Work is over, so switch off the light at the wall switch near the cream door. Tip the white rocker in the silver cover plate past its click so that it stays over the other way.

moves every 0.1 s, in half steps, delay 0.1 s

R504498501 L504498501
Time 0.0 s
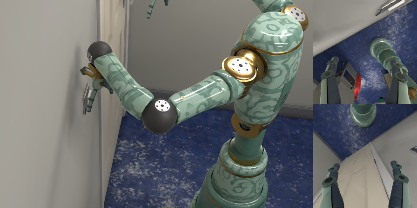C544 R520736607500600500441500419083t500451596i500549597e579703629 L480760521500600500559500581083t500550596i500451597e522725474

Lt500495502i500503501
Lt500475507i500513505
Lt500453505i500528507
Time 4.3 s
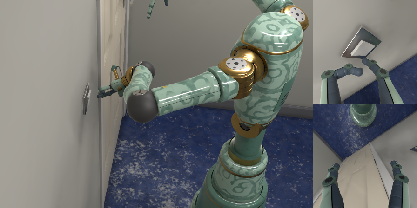C544 R520736607500600500441500419083t500451596i500549597e579703629 L477782550421561498551568552000t500500596i500493572e511735491

L497498500
L494498501
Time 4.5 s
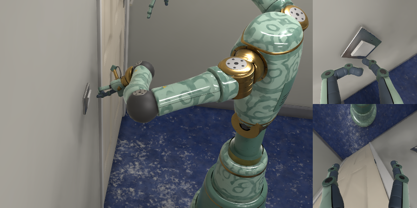C544 R520736607500600500441500419083t500451596i500549597e579703629 L477782550421561498551568552000t500500596i500493572e511735491

L492498501
L492500501
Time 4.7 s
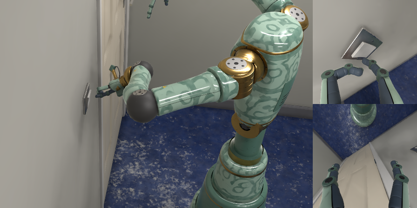C544 R520736607500600500441500419083t500451596i500549597e579703629 L475782550421561498551568553000t500500596i500493572e511735492

L492500501
L492498501
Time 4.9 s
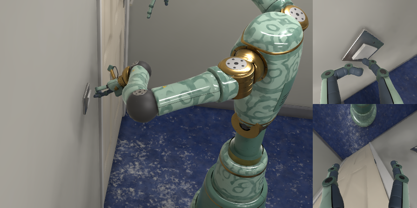C544 R520736607500600500441500419083t500451596i500549597e579703629 L474782550421561498551568553000t500500596i500493572e511735492

L492498501
L493498502
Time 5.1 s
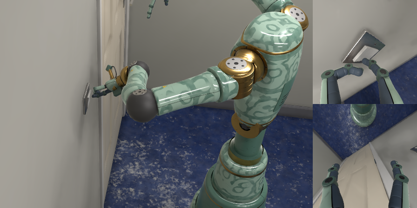C544 R520736607500600500441500419083t500451596i500549597e579703629 L473782550421561498551568552000t500500596i500493572e511735492

L493498502
L492498501
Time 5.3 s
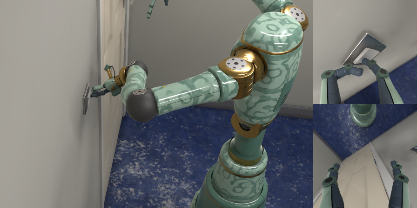C544 R520736607500600500441500419083t500451596i500549597e579703629 L472782550421561498551568552000t500500596i500493572e511735492

L489498502
L484498501t500499500
